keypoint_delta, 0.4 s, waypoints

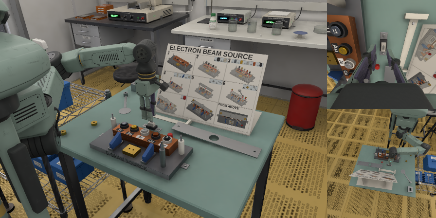R -78 524 910, 0 100 -1, 51 1 86, 28. Base. Camera 595, -2 49 87, 100 5 0

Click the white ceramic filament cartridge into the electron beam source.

R500512505498501504503500501
